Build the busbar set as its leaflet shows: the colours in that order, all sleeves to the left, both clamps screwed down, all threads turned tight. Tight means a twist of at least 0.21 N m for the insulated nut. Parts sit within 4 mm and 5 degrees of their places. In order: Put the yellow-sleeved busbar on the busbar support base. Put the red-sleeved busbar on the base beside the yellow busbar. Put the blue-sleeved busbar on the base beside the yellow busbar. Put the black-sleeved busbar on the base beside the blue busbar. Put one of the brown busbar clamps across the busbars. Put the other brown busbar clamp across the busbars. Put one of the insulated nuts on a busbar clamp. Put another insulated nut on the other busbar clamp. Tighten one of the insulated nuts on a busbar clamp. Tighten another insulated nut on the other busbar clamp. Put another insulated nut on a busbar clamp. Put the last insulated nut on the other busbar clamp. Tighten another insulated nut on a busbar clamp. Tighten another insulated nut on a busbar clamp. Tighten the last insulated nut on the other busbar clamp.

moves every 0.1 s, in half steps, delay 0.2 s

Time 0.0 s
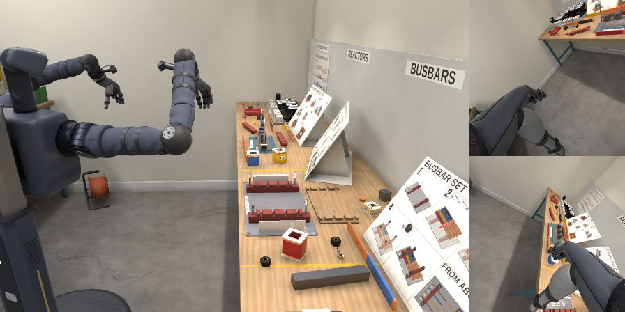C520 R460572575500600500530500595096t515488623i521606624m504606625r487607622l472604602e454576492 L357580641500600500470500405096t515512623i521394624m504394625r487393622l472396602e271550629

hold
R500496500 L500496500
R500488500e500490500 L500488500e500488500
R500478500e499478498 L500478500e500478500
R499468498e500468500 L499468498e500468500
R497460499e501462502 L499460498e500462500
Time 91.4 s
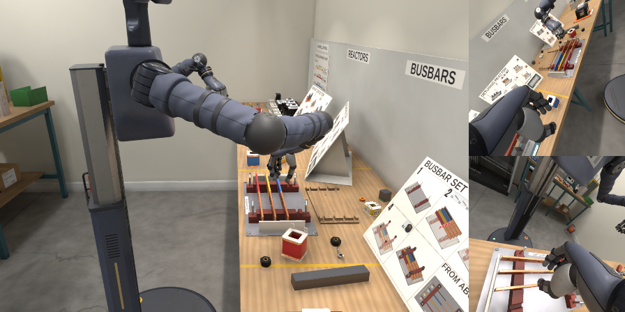C520 R535613503497600500412497548025t515527624i521567625m504567625r487567621l472569610e515553432 L474583638500600500423500564024t515473624i521434625m504434625r488433621l472431609e387568652

hold
hold
hold
B500500504
B500500511
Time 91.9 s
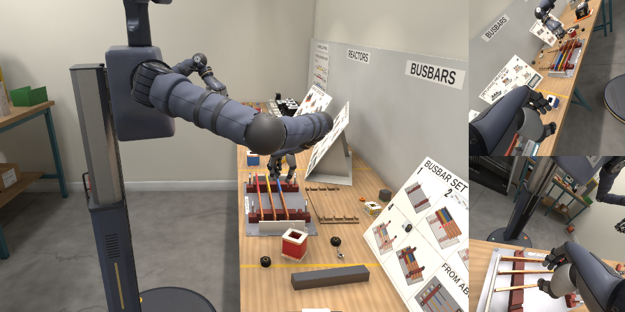C520 R535613503497600501413497549025t515527624i521567625m504567625r487567621l472569610e515553432 L474583638500600500423500564024t515473624i521434625m504434625r488433621l472431609e387568652

B500500520
B500500528
B500500535
B500500542
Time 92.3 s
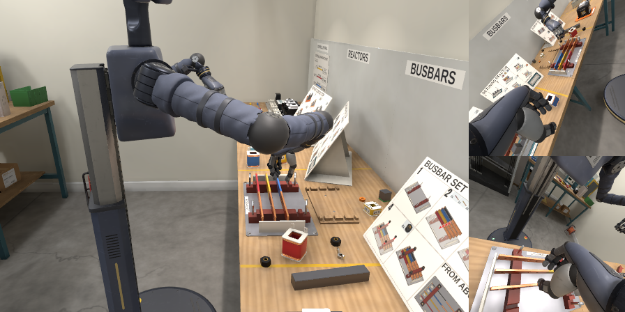C520 R536613506497600501411497546025t515527624i521567625m504567625r487567621l472569610e518553435 L471583640500600500421500562024t515473624i521434625m504434625r488433621l472431609e383568651

R501500502 L498500501 B500500548
B500500555
B500500560
R498498501 L498500501 B500500565
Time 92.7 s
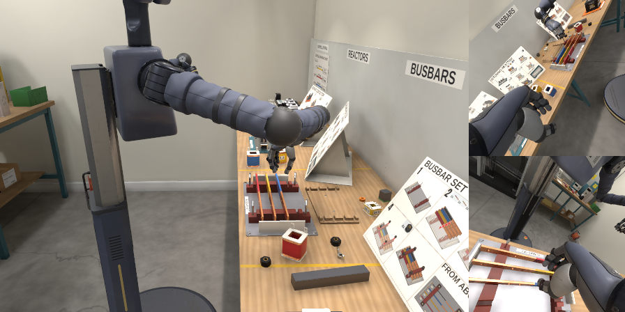C520 R537613525497600500405497532025t515527624i521567625m504567625r487567621l472569610e531553454 L453583647500600500413500550024t515473624i521434625m504434625r488433621l472431609e362568644

B500500570
L497500499 B500500574
B500500577
R498500501500498500500 B500500579
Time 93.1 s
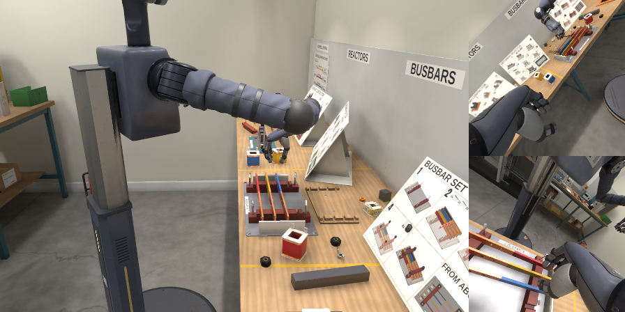C520 R534613550497600499401497512025t515527624i521567625m504567625r487567621l472569610e543553481 L426583653500600500405500531024t515473624i521434625m504434625r488433621l472431609e337568630

Re502492503 B500500581
B500500582
B500500582
B500500581
